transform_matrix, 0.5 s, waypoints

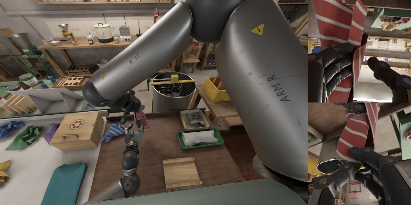R 511 41 354, 52 -22 -83, 37 93 -1, 0, tips 0 -7 145, 23 -5 144, 0 10 150, -23 -6 144. L 488 74 206, 95 -3 -31, 4 100 -1, 24, tips 0 22 145, 23 -20 147, 0 -20 147, -23 -20 147. Base. Camera 133 -7 779, 68 -8 -73, -11 -99 0
right matrix: -0.769 0.373 0.518 0.511 0.304 0.928 -0.216 0.041 -0.562 -0.009 -0.827 0.354; gripper: 0.000; thumb: 0.000 -0.007 0.145; index: 0.023 -0.005 0.144; middle: 0.000 0.010 0.150; ring: -0.023 -0.006 0.144
left matrix: -0.314 0.035 0.949 0.488 0.006 0.999 -0.035 0.074 -0.950 -0.005 -0.314 0.206; gripper: 0.024; thumb: 0.000 0.022 0.145; index: 0.023 -0.020 0.147; middle: 0.000 -0.020 0.147; ring: -0.023 -0.020 0.147
base: 0.000 0.000 0.000

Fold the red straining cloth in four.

right thumb: 0.000 0.004 0.140; middle: 0.000 -0.005 0.144; ring: -0.023 -0.005 0.144
left matrix: -0.313 0.036 0.949 0.489 0.006 0.999 -0.036 0.070 -0.950 -0.006 -0.313 0.207; gripper: 0.015; thumb: 0.000 0.017 0.145; index: 0.023 -0.015 0.147; middle: 0.000 -0.015 0.147; ring: -0.023 -0.015 0.147
